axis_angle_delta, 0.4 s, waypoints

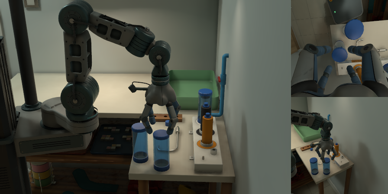R 411 -222 174, 0 0 -100, 91 42 0, 75, tips 0 -47 158, 47 0 158, 0 47 157, -47 0 157. Base. Camera 150 -1413 812, 16 90 -40, 98 -19 -3

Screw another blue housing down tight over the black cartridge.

position: 0.0 0.0 -3.8; rotation: 0.04 -0.17 -0.98 0.5; thumb: 0.0 0.0 0.0; index: 0.0 0.0 0.0; middle: 0.0 0.0 0.0; ring: 0.0 0.0 0.0
base: 0.0 0.0 0.0
